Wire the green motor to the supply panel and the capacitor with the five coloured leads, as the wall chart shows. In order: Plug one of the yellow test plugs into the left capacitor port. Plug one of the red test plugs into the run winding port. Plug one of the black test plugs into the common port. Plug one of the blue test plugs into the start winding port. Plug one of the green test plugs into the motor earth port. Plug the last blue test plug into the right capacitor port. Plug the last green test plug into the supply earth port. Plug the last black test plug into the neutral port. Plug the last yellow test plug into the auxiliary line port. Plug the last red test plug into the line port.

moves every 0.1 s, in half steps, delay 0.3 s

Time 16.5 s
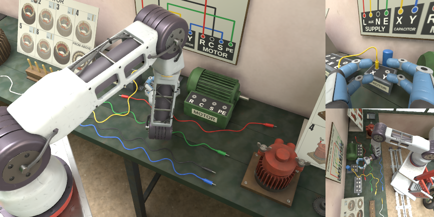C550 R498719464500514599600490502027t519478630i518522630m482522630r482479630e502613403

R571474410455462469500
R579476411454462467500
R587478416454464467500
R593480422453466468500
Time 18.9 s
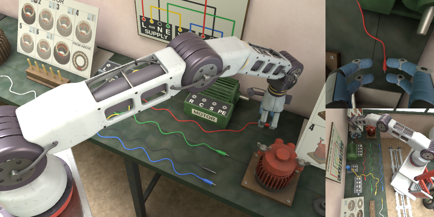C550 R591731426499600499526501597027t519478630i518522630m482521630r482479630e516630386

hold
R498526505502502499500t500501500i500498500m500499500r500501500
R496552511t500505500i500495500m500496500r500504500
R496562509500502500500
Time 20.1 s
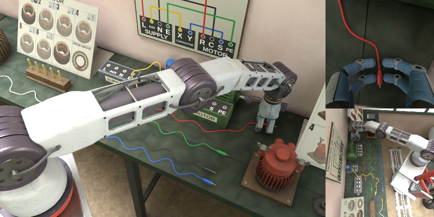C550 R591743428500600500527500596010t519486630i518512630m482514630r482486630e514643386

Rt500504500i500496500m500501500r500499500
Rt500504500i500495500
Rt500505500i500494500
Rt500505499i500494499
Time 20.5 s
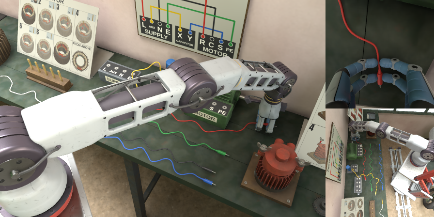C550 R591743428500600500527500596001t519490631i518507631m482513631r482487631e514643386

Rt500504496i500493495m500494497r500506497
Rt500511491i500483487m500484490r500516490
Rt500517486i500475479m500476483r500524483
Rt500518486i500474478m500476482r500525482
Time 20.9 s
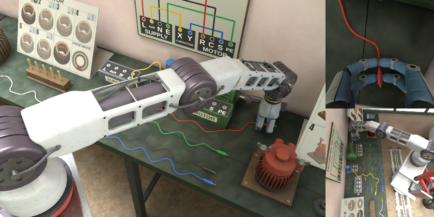C550 R591742428500600500527500596000t519491632i518506633m482513631r482487631e514643386

Rm500476483
Rr500524483
R498496501t499517487
R488486499
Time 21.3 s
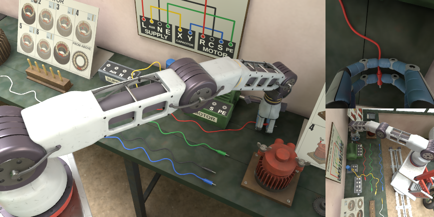C550 R591743428500600500527500596000t519492630i518504630m482510629r482489629e514643386

R475472499502502499500
R462454499505504502500
R447442497509508504500
R436432497518516509500
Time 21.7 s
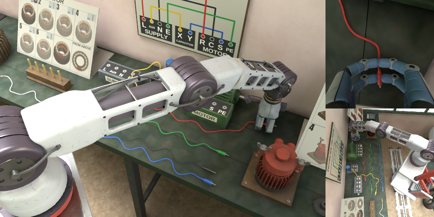C550 R590741428500600500527500596000t518493630i518504630m482510629r482489629e515634387

R423424498527522513500
R415418496534528519500
R406416496538532521500
R402420496541534524500
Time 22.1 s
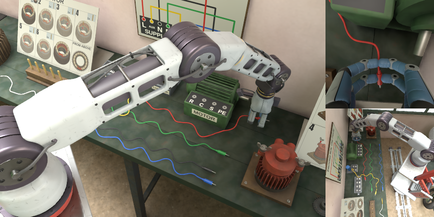C550 R578729428497599510535492593000t518493630i518504630m482510629r482489629e513607385

R403428498546536524500
R408438499546536524500
R415448500546536524500
R421460504547536526500
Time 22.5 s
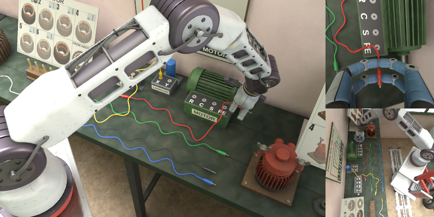C550 R559712429490592537557475578000t518493630i518504630m482510629r482489629e507582376

R428470505548536525500
R435480508547536523500i500476480r500525483
R442488509547538521500
R450498512547538523500
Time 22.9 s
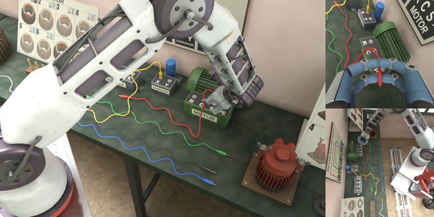C550 R542702430490574567579465551000t518493630i518503630m482510629r482489629e505573370

R456504515547538523500
R463512521546536524500
R471516526545536522500
R481522530547536521500
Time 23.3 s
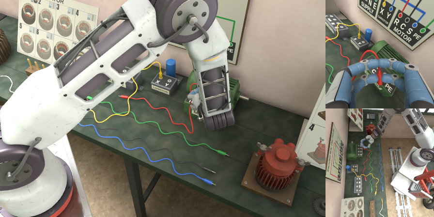C550 R530699433501548588593467516000t518493630i518503630m482510629r482489629e508579370

R485524532544536520500
R492528533539532520500
R497524535535528516500i500475479
R505524536529522512500
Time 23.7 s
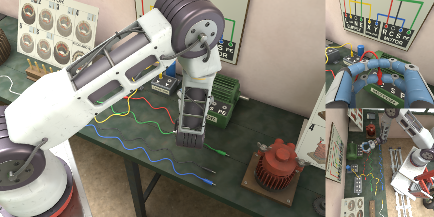C550 R526702438520520596597482484000t518493631i518504630m482510629r482489629e512597380

R506522539520516508500
R509522540512510505500
R510520538t501518486
R507512523
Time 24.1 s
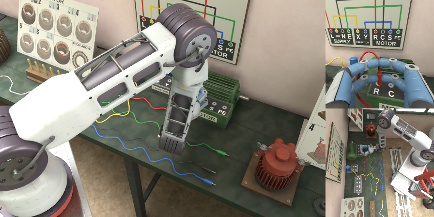C550 R526706445536502593593498464000t518493631i518504631m482510629r482489629e509611392

hold
hold
Rt500518486
hold
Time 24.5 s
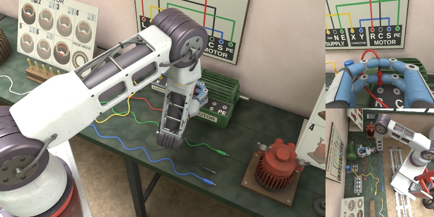C550 R528709451539500592592500461000t518493631i518504631m482510629r482489630e507615396

Rr500525482
hold
hold
Ri500474478
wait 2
R501506502
R501512502
R501518502
R500520500
R499520498
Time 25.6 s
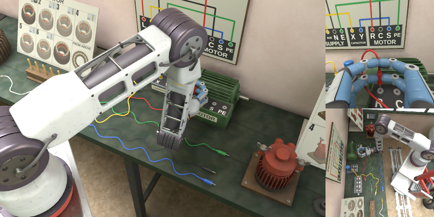C550 R528710451539500592592500461000t518493631i518504631m482510629r482489630e507616397

R499520498
R500524500
R500524500
R500522500
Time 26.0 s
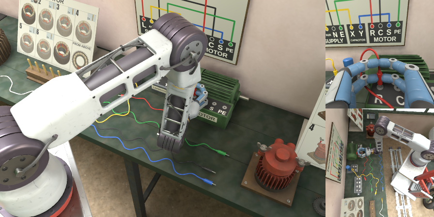C550 R528713451538500592592500462000t518493631i518504631m482510629r482489630e508619397

hold
hold
hold
hold
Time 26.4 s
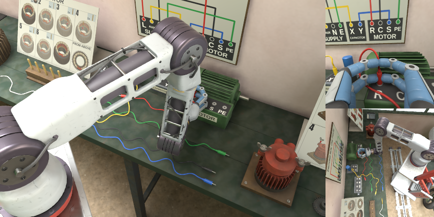C550 R528715451538500592592500462000t518493631i518504631m482510629r482489630e508621397

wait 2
R500506500t500515488i500477481m500479485r500523485
R500502500t500504494i500492491m500491493r500511493
R500500500t500491498i500510498m500506500r500495499
R499500498t500487500i500517500m500512501r500490501
R494500483t500485502i500519501m500513502r500488502
R488496463499498498500t500492502i500512502m500509502
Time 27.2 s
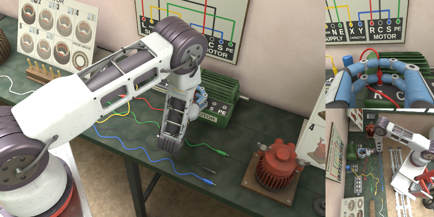C550 R528715451538500592592500462000t518492630i518505630m482510629r482489630e508620397

R486494451492494497500t500498500i500504500m500503500r500496500
R489492447484490495500r500499500
R490494445476484492500m500499500r500501500
R492494439468478489500
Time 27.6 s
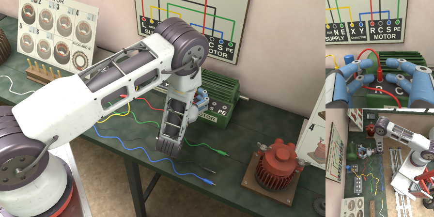C550 R526714446538501593593500462029t518477631i518522631m482522631r482478631e511619393

R493496432461472488500
R495496424455470487500
R499498418451468487500
R503500416448466486500
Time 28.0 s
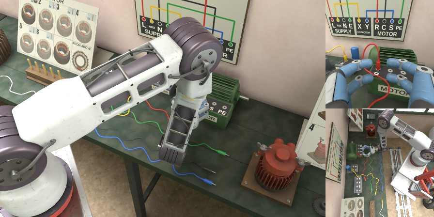C550 R524714435527516595596488474028t518478630i518522630m482522631r482478631e517607378

R507502416448466486500
R511506419448466486500
R512508422448468486500
R514512426448468486500
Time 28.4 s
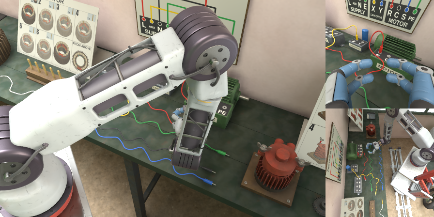C550 R523714418510546588597475502028t518478630i518522630m482521631r482478631e516589362

R515514432448468486500
R517518436448466486500
R516520443448466486500
R517524449450468485500
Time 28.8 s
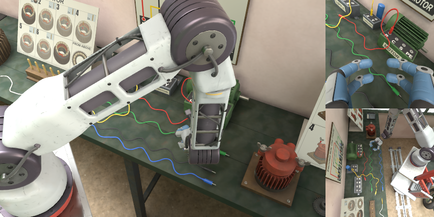C550 R524717402498573568590472533028t518478630i518522630m482521631r482478631e512577356

R516526461450470485500
R515528468453472486500
R514524479461476488500
R510520488470482490500
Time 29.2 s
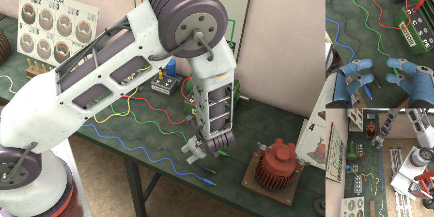C550 R527722389494592539577480561028t518478630i518522630m482521631r482478631e508573360

R506518495475484490500
R504520498476486492500
R504524500479486493500
R505522502482490496500
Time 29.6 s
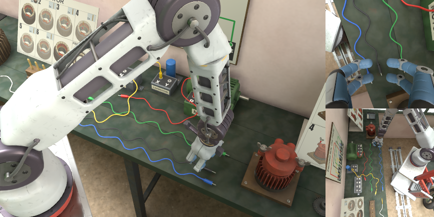C550 R530727384496599514565491575028t518478630i518522630m482521631r482478631e506574368

R504514503489494496500
hold
hold
hold
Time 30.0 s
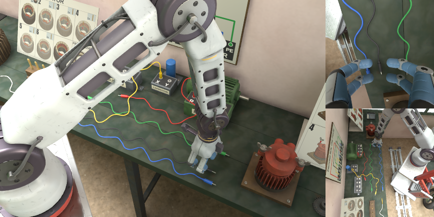C550 R531731384500600501558500581028t518478630i518522630m482521631r482478631e506578374

hold
R497526499501496502500t500502500i500497500m500497500r500503500
R495552498501492502500t500504500i500495500m500495500r500505500
R496562497t500504500m500495500r500505500
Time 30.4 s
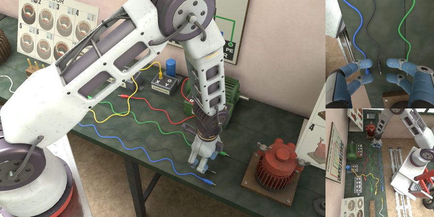C550 R531731384500600500558500582028t518478630i518522630m482521631r482478631e506578374

R499546498t500504500i500495500m500495500r500505500
R500528500t500503500i500495500m500495500r500505500
Rt500503500i500495500m500495500r500505500
Rt500503500i500495500m500495500r500505500
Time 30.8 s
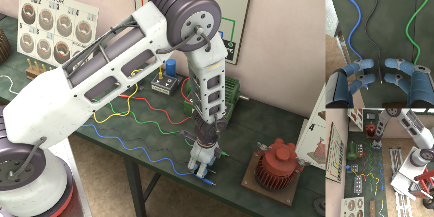C550 R530741384499600500555500584019t518482630i518517630m482516631r482483631e510587375

Rt500504500i500495500m500495500r500505500
Rt500504500i500495500m500500499r500500499
Rt500504500i500495500m500500499r500499499
Rt500504500i500495500
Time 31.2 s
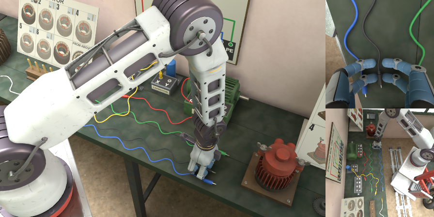C550 R530743384500600500555500584009t518486631i518511630m482512631r482488631e511588376

Rt500504500i500495500
Rt500504500i500495500
Rt500505499i500494499
Rt500505499i500494499
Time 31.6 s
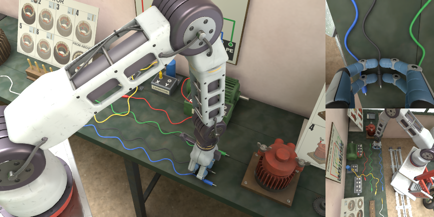C550 R530743384500600500555500584000t518490631i518507631m482513631r482487630e511588376

Rt500507495i500489493m500490495r500510495
Rt500513490i500480485m500480488r500519488
Rt500519484i500473476m500474481r500526481
R500496500t500518486i500474478m500476482r500524483
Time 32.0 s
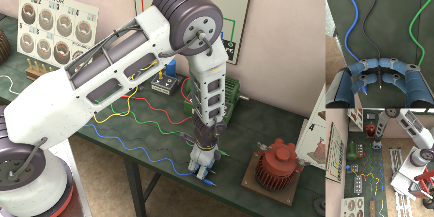C550 R530742384499600500555500584000t518491632i518506632m482512630r482487630e510588376

R500480500
R501468502503502501500
R500464504508506503500
R501466506514508506500
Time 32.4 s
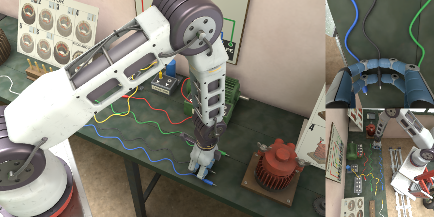C550 R530741384500600500555500584000t518493631i518505631m482510629r482489629e510587375

R499466507517510507500
R503460514523514511500
R501454520529518512500
R505446529537522515500
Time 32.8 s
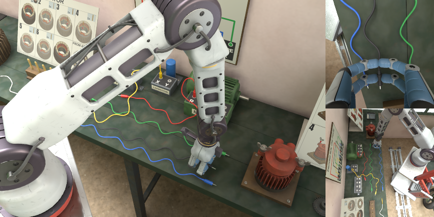C550 R530734385497600508559495580000t518493631i518505631m482510629r482489629e509580371

R503442541545526518500
R505442551550530520500
R505446558550532520500
R504454565551532521500
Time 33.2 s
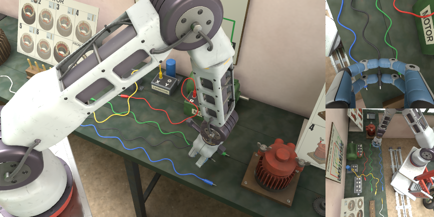C550 R530724392490594533571484568000t518493631i518505631m482510629r482489629e508575363

R504460570551532521500
R505470572553532520500
R504476574553530520500m500476483
R503482577551530521500
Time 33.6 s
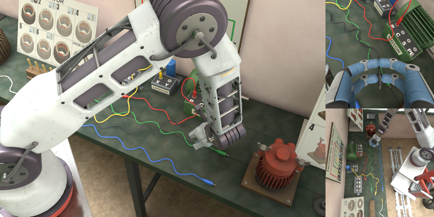C550 R531713406490576565587475543000t518493630i518504630m482510629r482489629e510576358

R504488579551532521500
R505494576551532521500i500475479
R504500574551532521500r500524483
R504502570550530520500
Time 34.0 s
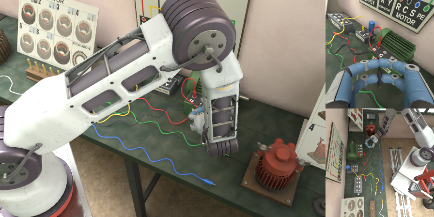C550 R533708422498548588596477514000t517493631i518504631m482510629r482489629e515586362

R503506563547528517500t501517486
R504508552541524515500
R501510542535520516500i500474478
R503510537526516512500
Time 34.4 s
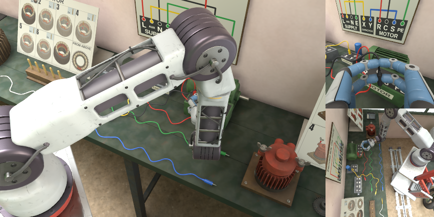C550 R535707436514517598599489488000t518493631i518504631m482510629r482489629e518602372

R503510541514508506500
R504508534
R503504519
hold
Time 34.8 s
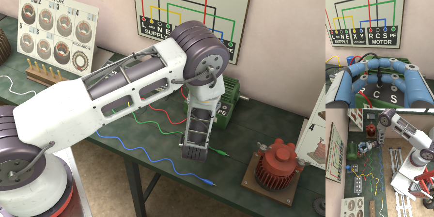C550 R536708444523501597597500477000t518493631i518505631m482510629r482489629e516614381

hold
hold
hold
hold
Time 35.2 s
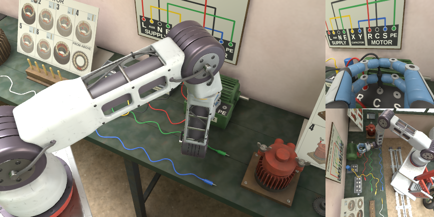C550 R537709446524500597597500476000t518493631i518505631m482510629r482489629e516614383

hold
R498504501
R499510503
R501516502
R500518500
R499520498
